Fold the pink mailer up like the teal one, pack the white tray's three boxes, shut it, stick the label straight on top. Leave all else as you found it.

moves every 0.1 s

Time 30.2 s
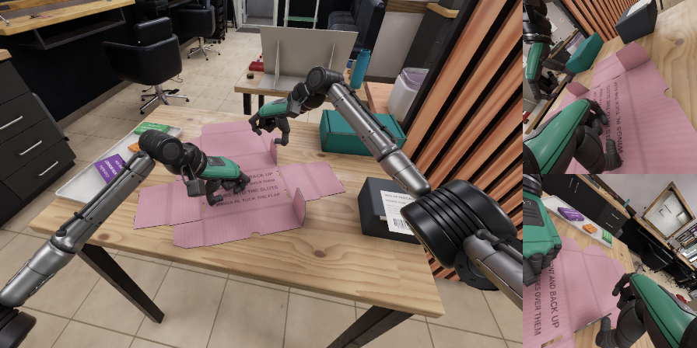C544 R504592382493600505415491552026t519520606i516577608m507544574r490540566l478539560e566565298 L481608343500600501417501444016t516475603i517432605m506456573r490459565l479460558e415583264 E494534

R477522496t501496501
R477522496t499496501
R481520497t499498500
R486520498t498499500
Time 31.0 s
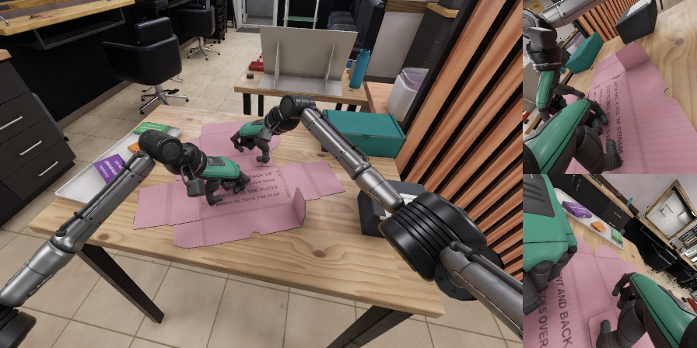C544 R493605379493600505415491552030t516516607i516577608m507544574r490540566l478539560e560570296 L481608343500600501417501444016t516475603i517432605m506456573r490459565l479460558e415583264 E494534

R502497502
R506488503
R512480505t500501500
R517478506
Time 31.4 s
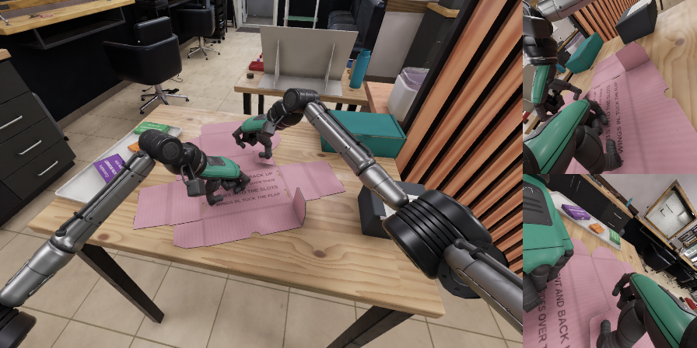C544 R495600379493600505415491552030t516516607i516577608m507544574r490540566l478539560e562569296 L482608343500600501417501444016t516475603i517432605m506456573r490459565l479460558e415583264 E494534

R523482507
R524484508
R523481508
R518478506
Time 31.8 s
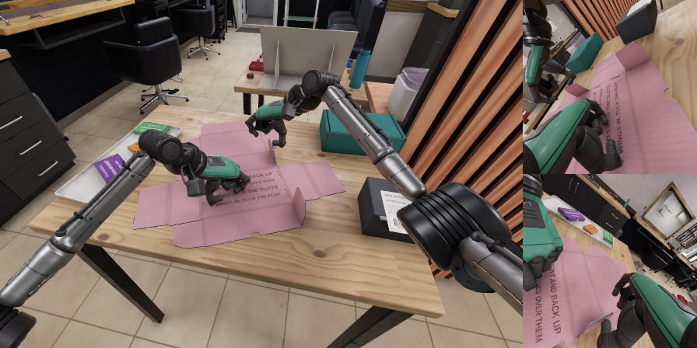C544 R505592382493600505415491552029t516517607i516577608m507544574r490540566l478539560e566566297 L481608343500600501417501444016t516475603i517432605m506456573r490459565l479460558e415583264 E494534

R510486504
hold
R500501502
hold
